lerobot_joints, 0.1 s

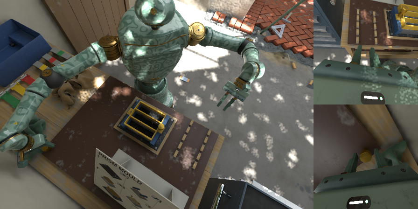R joints 112 67 -100 43 -120 109 -75, 507 -663 50, 1 1 -100, 26 -97 0, 48. L joints 78 70 -47 114 -101 76 -37, 543 250 161, 42 -60 -68, -82 -57 -1, 24. Torso joints 207. Base. Camera 743 -165 815, -40 13 -91, 25 97 3
{"right_j1.pos": 111.8, "right_j2.pos": 67.4, "right_j3.pos": -100.1, "right_j4.pos": 43.2, "right_j5.pos": -120.2, "right_j6.pos": 109.0, "right_j7.pos": -74.5, "right_grip.pos": 43, "left_j1.pos": 77.8, "left_j2.pos": 70.1, "left_j3.pos": -46.5, "left_j4.pos": 114.2, "left_j5.pos": -100.7, "left_j6.pos": 76.3, "left_j7.pos": -36.9, "left_grip.pos": 22, "t1.pos": 206.8, "forward.pos": 0.0, "left.pos": 0.0, "turn_left.pos": 0.0}

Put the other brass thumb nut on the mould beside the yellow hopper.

{"right_j1.pos": 111.9, "right_j2.pos": 67.4, "right_j3.pos": -100.1, "right_j4.pos": 43.4, "right_j5.pos": -120.3, "right_j6.pos": 109.0, "right_j7.pos": -74.5, "right_grip.pos": 43, "left_j1.pos": 77.8, "left_j2.pos": 70.2, "left_j3.pos": -46.5, "left_j4.pos": 114.2, "left_j5.pos": -100.7, "left_j6.pos": 76.3, "left_j7.pos": -36.9, "left_grip.pos": 22, "t1.pos": 206.8, "forward.pos": -0.1, "left.pos": 0.0, "turn_left.pos": 0.0}
